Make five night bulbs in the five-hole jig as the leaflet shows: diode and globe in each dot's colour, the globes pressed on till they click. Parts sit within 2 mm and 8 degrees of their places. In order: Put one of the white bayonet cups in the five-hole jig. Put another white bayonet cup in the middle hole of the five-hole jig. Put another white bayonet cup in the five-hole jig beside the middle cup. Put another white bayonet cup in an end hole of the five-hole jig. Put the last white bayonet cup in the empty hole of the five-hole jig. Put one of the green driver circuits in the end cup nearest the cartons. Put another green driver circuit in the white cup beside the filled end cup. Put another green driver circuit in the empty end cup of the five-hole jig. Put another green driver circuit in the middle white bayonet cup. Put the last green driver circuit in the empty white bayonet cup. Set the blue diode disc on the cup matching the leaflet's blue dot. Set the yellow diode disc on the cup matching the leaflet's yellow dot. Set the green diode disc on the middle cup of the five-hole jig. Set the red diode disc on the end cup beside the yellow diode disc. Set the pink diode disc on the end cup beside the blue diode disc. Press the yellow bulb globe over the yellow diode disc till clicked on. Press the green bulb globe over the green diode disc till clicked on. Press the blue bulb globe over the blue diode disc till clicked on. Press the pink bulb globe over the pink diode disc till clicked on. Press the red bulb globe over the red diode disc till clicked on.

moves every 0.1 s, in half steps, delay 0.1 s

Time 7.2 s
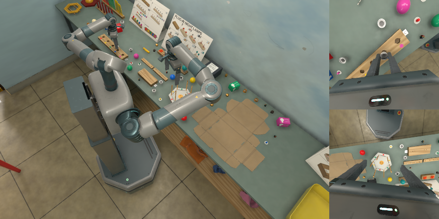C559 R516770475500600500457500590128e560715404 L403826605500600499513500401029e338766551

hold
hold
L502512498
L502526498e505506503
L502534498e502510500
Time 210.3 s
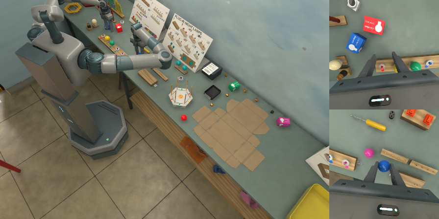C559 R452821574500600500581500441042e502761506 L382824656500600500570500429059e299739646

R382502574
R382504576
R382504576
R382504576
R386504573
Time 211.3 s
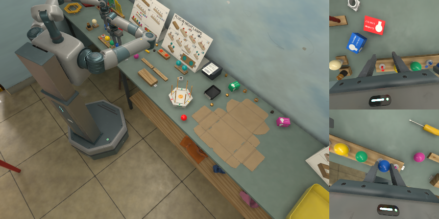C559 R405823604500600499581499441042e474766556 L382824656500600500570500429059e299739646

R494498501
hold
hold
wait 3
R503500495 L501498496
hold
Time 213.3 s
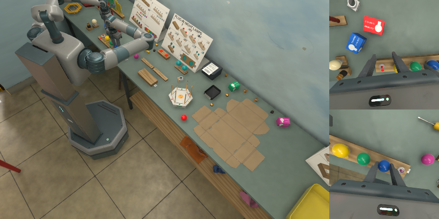C559 R403830605500600500581500441042e472770557 L382824656500600500570500429059e299739646

hold
hold
R500508498
R499496496
R499480496
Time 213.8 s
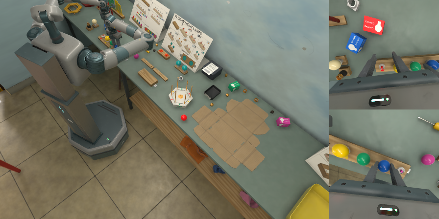C559 R403831605500600500581500441042e472770557 L382824656500600500570500429059e299739646

R499468496
R500468498
R499480496
hold
R500496498
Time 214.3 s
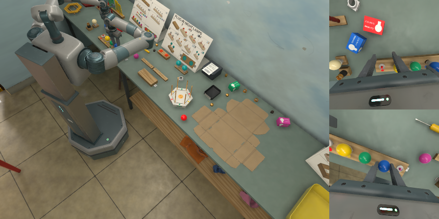C559 R403826605500600500581500441042e472768557 L382824656500600500570500429059e299739646

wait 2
R500500498
R500508498
R500518498
R500522498
R500518498
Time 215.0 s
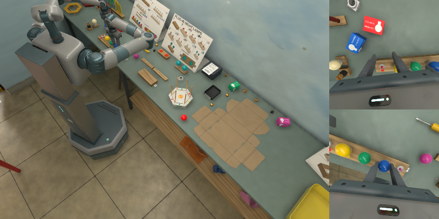C559 R403828605500600500581500441042e472768557 L382824656500600500570500429059e299739646

R500510498
R500504498
hold
hold
hold
R500498498500500500517
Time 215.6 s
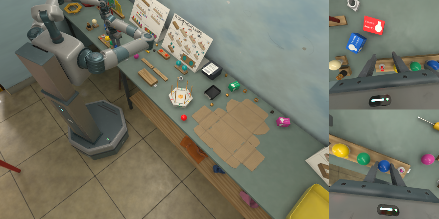C559 R403830605500600500581500441042e472770557 L382824656500600500570500429059e299739646

hold
hold
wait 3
R500472498
R503446493
R521428472
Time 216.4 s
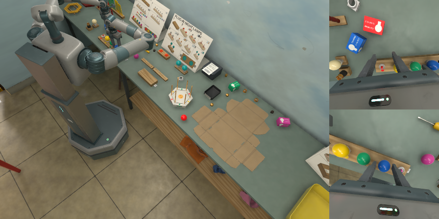C559 R403829605500600500581500441059e472770557 L382824656500600500570500429059e299739646

R542430443 L503498493
R570442409 L516496479
R588456385500500500500 L535494459
R599466371 L557490434e558492493
R604468366 L574490417e577492489
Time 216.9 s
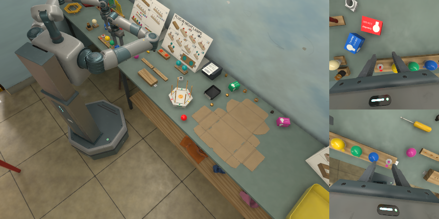C559 R413816593500600501581500441059e483762546 L384823653500600500570500429059e301739646

R604470364 L583488404e589494485
R604470364 L587490400e596494479
R602470364e561470321 L588492397
R602468364e549466309 L588494397
R602468364 L588498397
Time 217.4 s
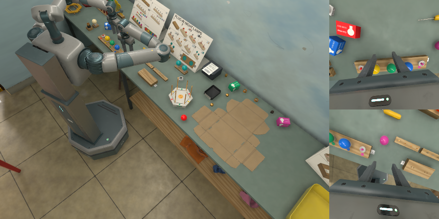C559 R436810565500600501581501441059e501758512 L402822634499600500570500429059e319737643

R602470364 L588502397
R602470364 L588502397
R600470365 L588504397
R600470365 L586508398
R601470367 L586510398e598516440
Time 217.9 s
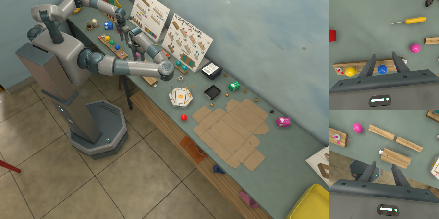C559 R459804537500600501581501441059e505750466 L422822613499600500570501429059e342738635

R601472367 L583512403e597510434
R601472367 L580510407
R601472367e409476342 L566510422
R601472367 L551508439
R601474367 L530504464
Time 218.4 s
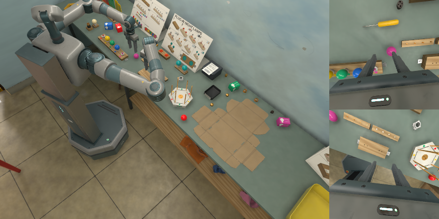C559 R482798508499600501581501441059e489743424 L440825593499600500570501429059e362740621

R601476367
R601482367e424492423 L503498493
R600488365e430496434
R602496364e444498452
R603508366e454498462
